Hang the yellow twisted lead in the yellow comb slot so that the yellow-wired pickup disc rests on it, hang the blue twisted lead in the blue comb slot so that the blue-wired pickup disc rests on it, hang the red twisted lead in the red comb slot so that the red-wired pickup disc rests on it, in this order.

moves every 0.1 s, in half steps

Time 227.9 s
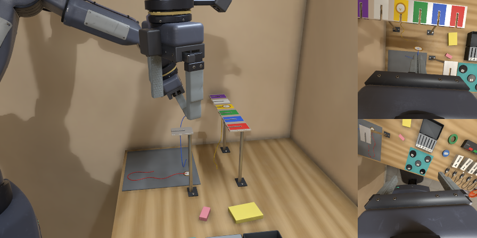C523 R495544362500600500550500414110e448482299 L505582446544590504508500400000e410497430

L559460443502500470500
L565470448501500471500
L558486467501500480500
L543498482500500487500
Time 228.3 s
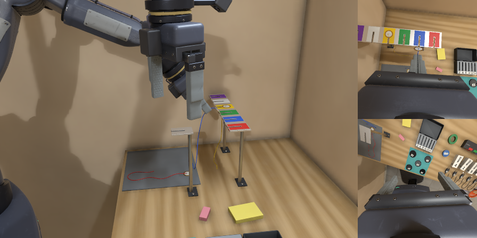C523 R496544362500600500550500414110e448482299 L518577437558581505509500400000e412496425

L522502493
L506500497
L500498500501500498500
L498498499
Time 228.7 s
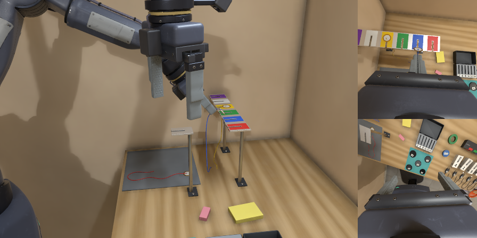C523 R495544362500600500550500414110e448482299 L520578437561579505509500400000e414497425

hold
hold
hold
hold
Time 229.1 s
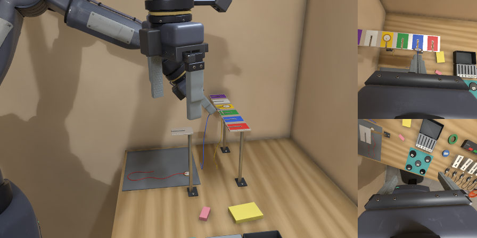C523 R496544362500600500550500414110e448482299 L520577437561579505509500400000e414497425

hold
hold
hold
hold
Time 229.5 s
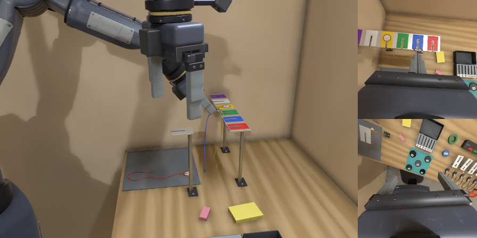C523 R496544362500600500550500414110e448482299 L520578437561579505509500400000e414497425

hold
hold
hold
hold
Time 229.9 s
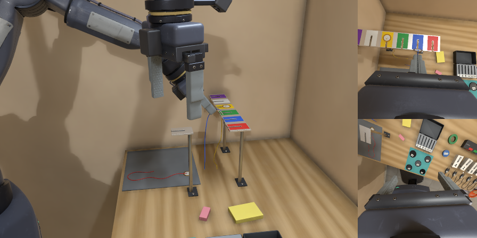C523 R496544362500600500550500414110e448482299 L520578437561579505509500400000e414497425

hold
hold
hold
L512500502
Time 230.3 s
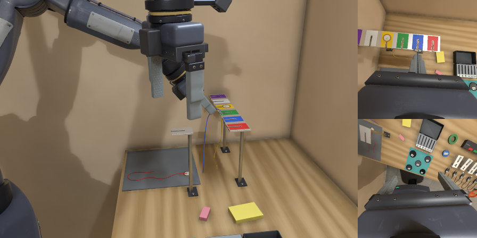C523 R495544362500600500550500414110e448482299 L520577437561579505509500400000e414497425

L529500504
L540500505
L539502502499500502500
L530506502
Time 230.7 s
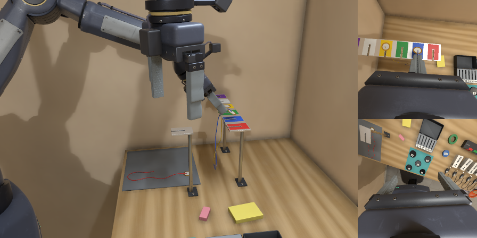C523 R496544362500600500550500414110e448482299 L529578438560580505509500400000e420501425

L521510502
L509512500
L501514498
L496512498
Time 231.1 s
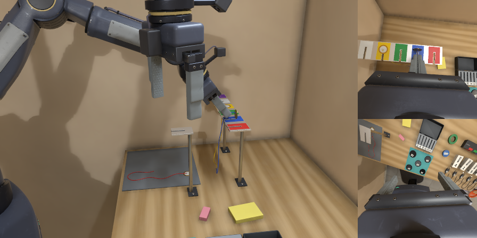C523 R496544362500600500550500414110e448482299 L531581438560580505509500400000e424504426

L496510498
hold
hold
hold
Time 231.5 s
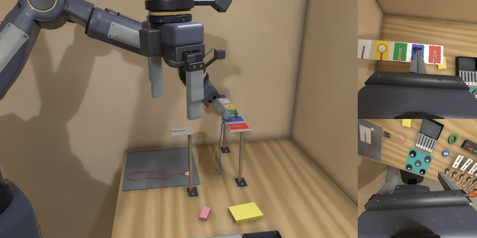C523 R496544362500600500550500414110e448482299 L531583438560580505509500400000e424504426

hold
hold
hold
hold
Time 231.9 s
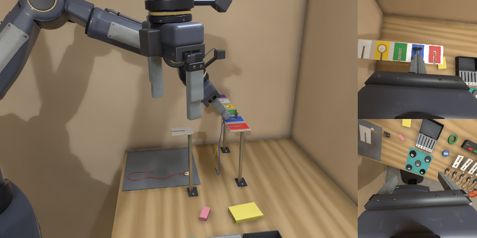C523 R496544362500600500550500414110e448482299 L531582438560580505509500400000e424504426

hold
hold
L496500498500500500516
hold
L498498499
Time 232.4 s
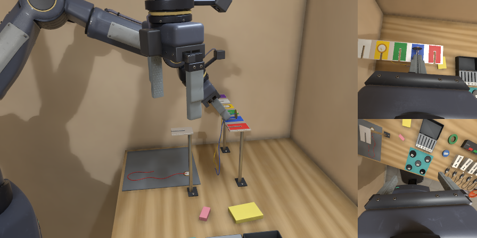C523 R496544362500600500550500414110e448482299 L530583438560580505509500400000e424504426

hold
hold
hold
hold
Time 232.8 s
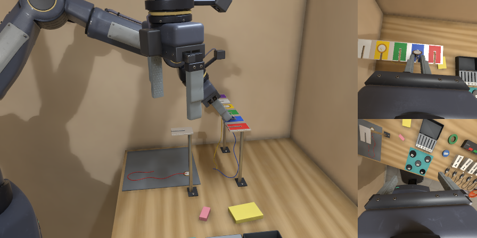C523 R496544362500600500550500414110e448482299 L531583438560580505509500400016e424504426

hold
hold
hold
hold
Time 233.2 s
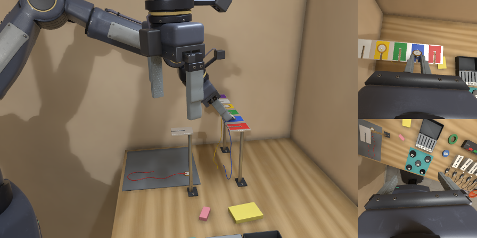C523 R496544362500600500550500414110e448482299 L531583438560580505509500400016e424504426

hold
hold
hold
hold
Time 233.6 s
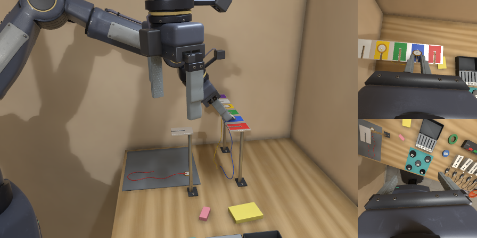C523 R496544362500600500550500414110e448482299 L531583438560580505509500400016e424504426

hold
hold
hold
hold
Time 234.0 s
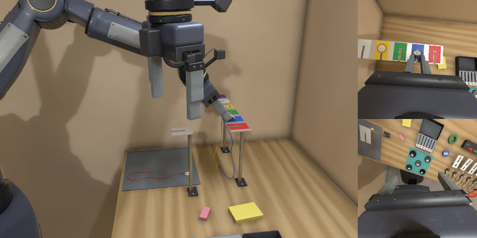C523 R496544362500600500550500414110e448482299 L531583438560580505509500400016e424504426

hold
hold
L485484499
L467474499502500501514
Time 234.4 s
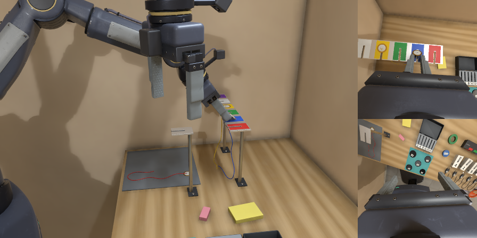C523 R496544362500600500550500414110e448482299 L530582438560580505509500400016e423503426

L441484505501500512500
L426508513499502524500
L424530524497502532500
L430544527498502535500
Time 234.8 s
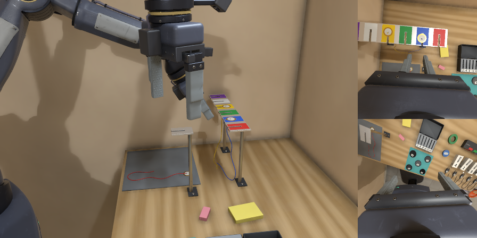C523 R495544362500600500550500414110e448482299 L516582440548588504508500400030e417499427

L437554526497502537500
L446556521497502537500
L451560520498502538500
L451566520499502536500
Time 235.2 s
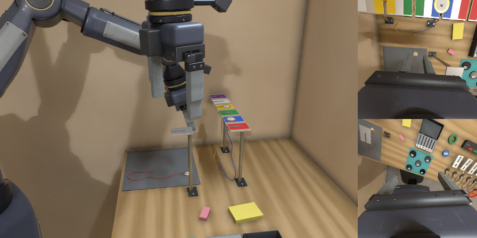C523 R496544362500600500550500414110e448482299 L504595445523597501506500400030e421504429

L451576515499502536500
L456584511499502533500
L467590503498500521500
L476588494
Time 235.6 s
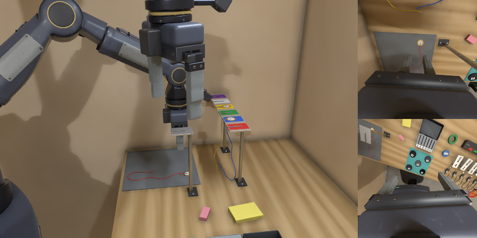C523 R496544362500600500550500414110e448482299 L496613448500600500505500400030e430514431

L487570486
L494548486
L498526490
hold
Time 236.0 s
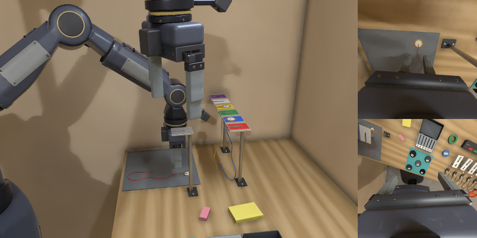C523 R496544362500600500550500414110e448482299 L494624446500600500505500400030e433518432

hold
hold
L497514496500500500497
L496528495
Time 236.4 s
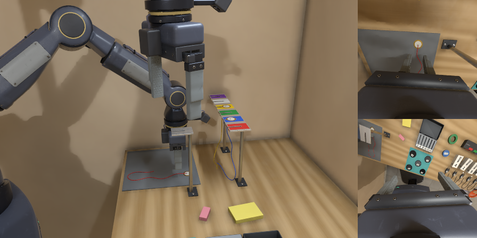C523 R495544362500600500550500414110e448482299 L494627445500600500505500400030e433518432

L496534495
L496530498500498500500
L496524498502498501497
L498518499500500500497
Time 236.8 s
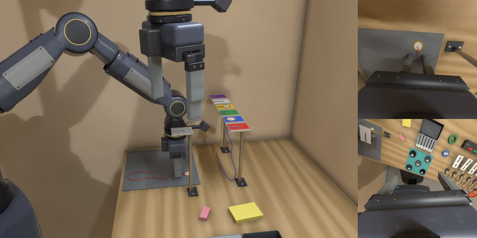C523 R496544362500600500550500414110e448482299 L493633445499600500506500400024e436522432

L501510498
L498502499500500500497
hold
L499502497500500500497
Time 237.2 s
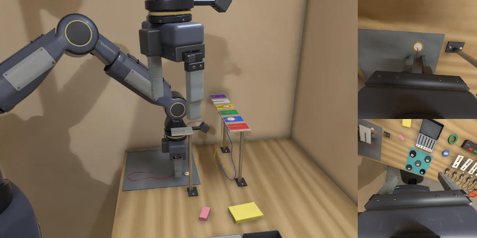C523 R495544362500600500550500414110e448482299 L493633445500600500506500400018e436523432

hold
L498502499500500500497
hold
L498502499500500500497
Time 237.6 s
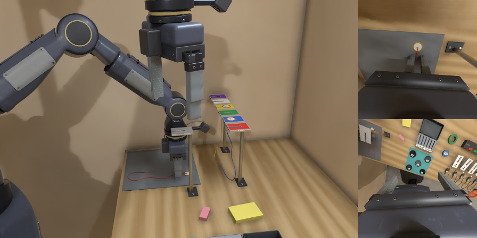C523 R495544362500600500550500414110e448482299 L494633445500600500506500400012e436523432

hold
L498502499500500500497
hold
L498502499500500500497
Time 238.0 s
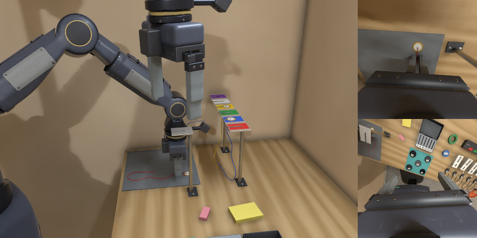C523 R496544362500600500550500414110e448482299 L494633445500600500506500400002e436523432

hold
L498502499500500500497
hold
hold
L497484501
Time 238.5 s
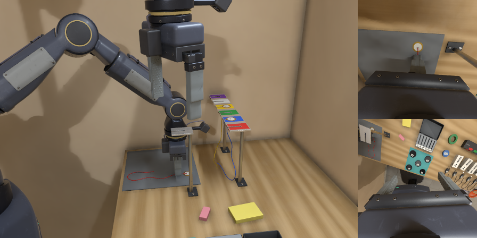C523 R495544362500600500550500414110e448482299 L494633445500600500506500400000e436523432

L498464504
L503436506
L504418509
L507410508502500496500
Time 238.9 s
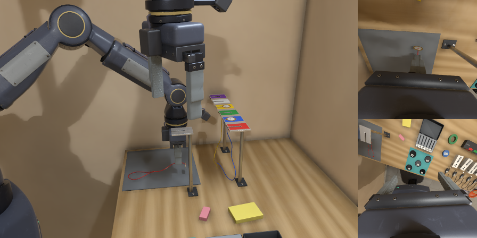C523 R496544362500600500550500414110e448482299 L494621446500600500506500400000e432517431

L509410505501500494500
L514406498501500485500
L521408495501498476500
L525410486501498471500
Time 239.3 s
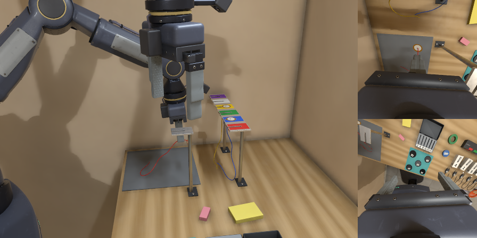C523 R496544362500600500550500414110e448482299 L497605447508600501506500400000e424507430

L527414478502500470500
L532418469502500465500
L538424461502498465500
L544434451502498465500
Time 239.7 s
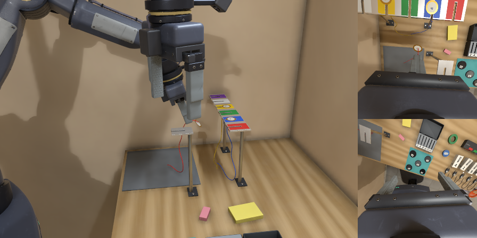C523 R495544362500600500550500414110e448482299 L503587442531595503507501400000e414497426

L551444441502500465500
L553462437501500469500
L555478438500498473500
L547496453501498480500
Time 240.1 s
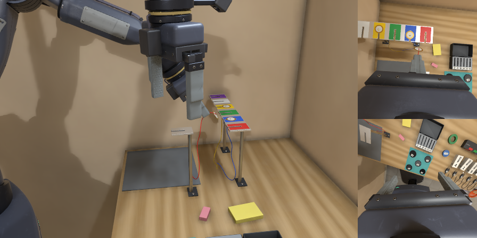C523 R495544362500600500550500414110e448482299 L516577428555584505508500400000e413494420

L535506467501500485500
L516506486
L502502496
L498498499
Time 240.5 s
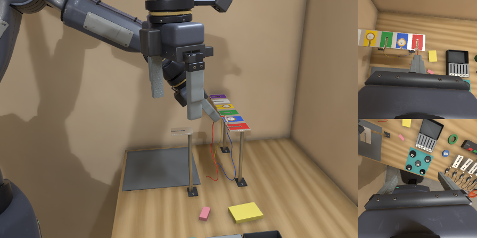C523 R496544362500600500550500414110e448482299 L521578424560580505508500400000e416495418

hold
hold
hold
hold
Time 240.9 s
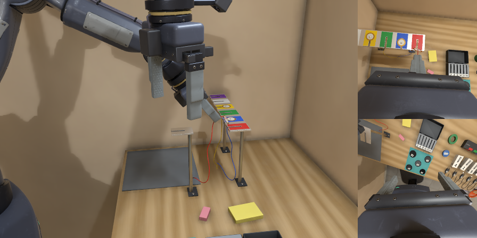C523 R496544362500600500550500414110e448482299 L521578424560580505508500400000e416495418

hold
hold
hold
hold
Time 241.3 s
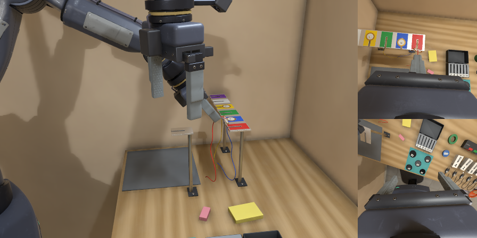C523 R496544362500600500550500414110e448482299 L521578424560580505508500400000e416495418

hold
hold
hold
hold
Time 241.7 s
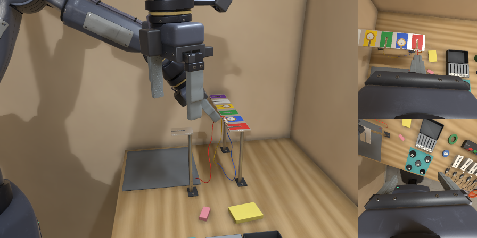C523 R496544362500600500550500414110e448482299 L521578424560580505508500400000e416495418

hold
hold
hold
L514500503
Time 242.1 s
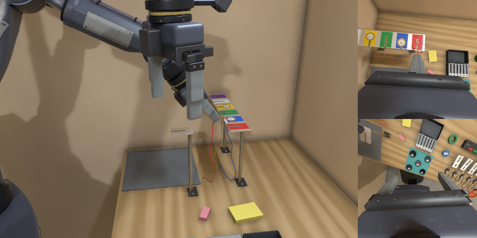C523 R496544362500600500550500414110e448482299 L521578424560580505508500400000e416495418

L529500506
L539502507
L539500507
L533506506501498498500
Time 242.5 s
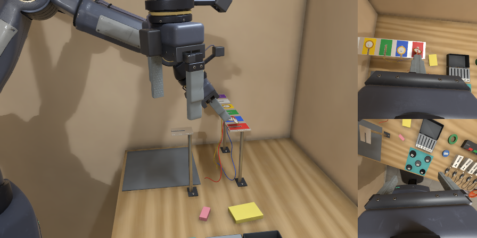C523 R496544362500600500550500414110e448482299 L529578425560580505508500400000e422499419

L521510504
L509512500
L498512499
L495512497
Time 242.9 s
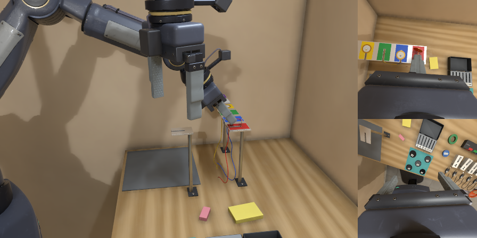C523 R496544362500600500550500414110e448482299 L532581426560580506509500400000e425501418

L496510495
L497506496
hold
hold
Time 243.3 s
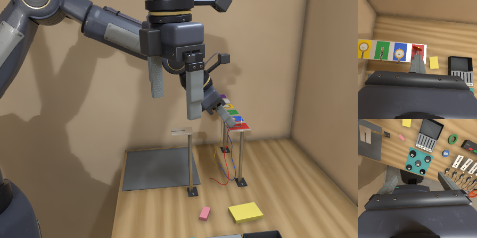C523 R496544362500600500550500414110e448482299 L532583425560580506509500400000e426502418

hold
hold
L497500501
hold
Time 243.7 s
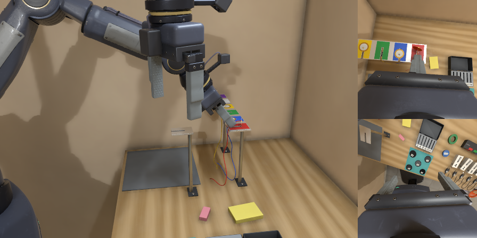C523 R496544362500600500550500414110e448482299 L532583425560580506509500400000e426502418

hold
hold
hold
hold
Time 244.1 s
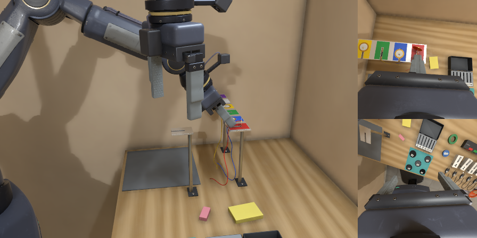C523 R496544362500600500550500414110e448482299 L532583425560580506509500400000e426502418

hold
hold
hold
hold
hold
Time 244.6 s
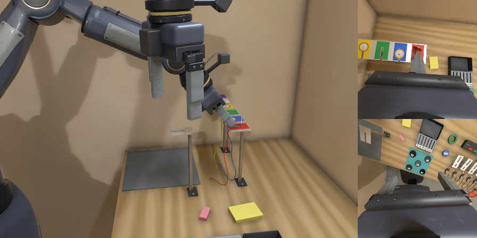C523 R496544362500600500550500414110e448482299 L532583425560580506509500400000e426502418

hold
L497500501500500500516
hold
hold
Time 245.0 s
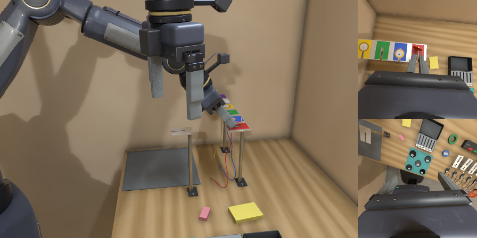C523 R496544362500600500550500414110e448482299 L532583425560579505509500400015e426502418

hold
hold
hold
hold
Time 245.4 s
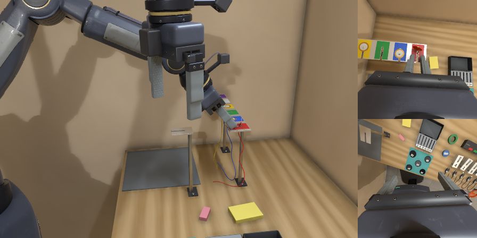C523 R496544362500600500550500414110e448482299 L532583425560580505509500400016e426502418

hold
hold
hold
hold
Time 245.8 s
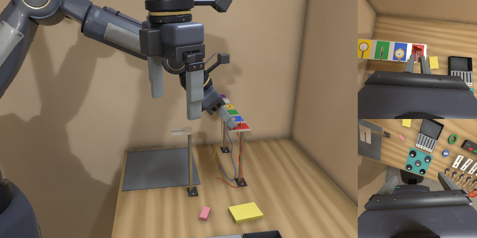C523 R496544362500600500550500414110e448482299 L532583425560580505509500400016e426502418

hold
hold
hold
L487488500501500503500
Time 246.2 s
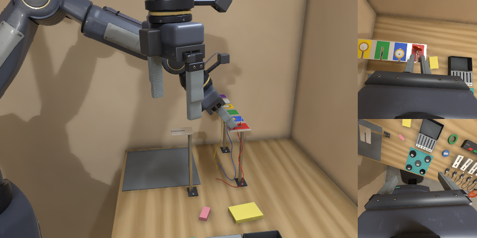C523 R496544362500600500550500414110e448482299 L531583426560580505509500400016e426502418

L473474500500500504540
L462452496499500511540
L454442494498500521540
L452434493498500530540
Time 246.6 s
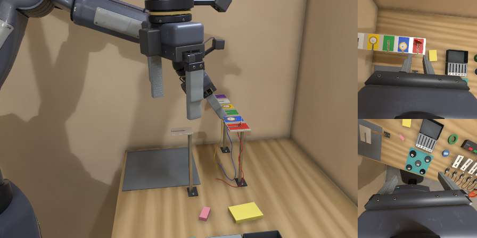C523 R495544362500600500550500414110e448482299 L524574425553585505509500400028e420497418

L455438495497500532531
L462448496498500526500
L471458496499500520500
L483476498498500512500
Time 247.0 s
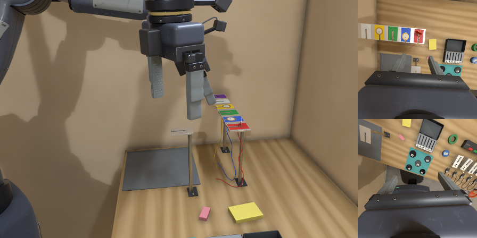C523 R496544362500600500550500414110e448482299 L516563424535594503509500400059e418495416

hold
hold
L498498499
hold
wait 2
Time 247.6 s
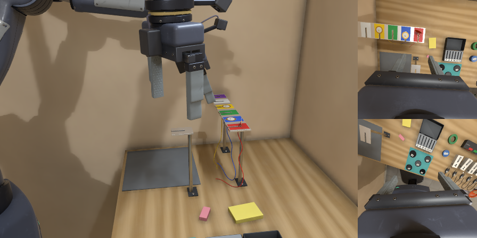C523 R496544362500600500550500414110e448482299 L516563424534594503509500400059e419496416

L515506501502500496497
L534514504501500494500
L547522504501500494500
L554522505500500491500
